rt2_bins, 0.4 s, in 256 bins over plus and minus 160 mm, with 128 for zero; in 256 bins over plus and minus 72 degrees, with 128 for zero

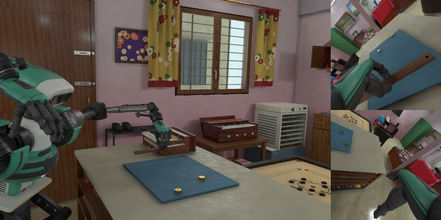R 343 -384 319, 0 0 -100, 100 0 0, 96, tips 15 -12 123, 21 106 124, 4 106 125, -13 107 122, -28 104 102. L 552 367 92, 5 -5 -100, -61 79 -7, 20, tips 15 -28 124, 23 -63 126, 7 -63 125, -9 -40 59, -21 -40 54. Base. Camera 718 -963 466, -11 98 -13, 99 11 2

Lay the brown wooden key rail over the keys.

0 128 128 128 128 128 128 0 128 128 128 128 128 128 128 128 128 128 128 128 128 128 128 127 199 164 129 127 173 242 128 128 128 128 128 128 128 128 128 127 127 126 128 127 126 128 128 128
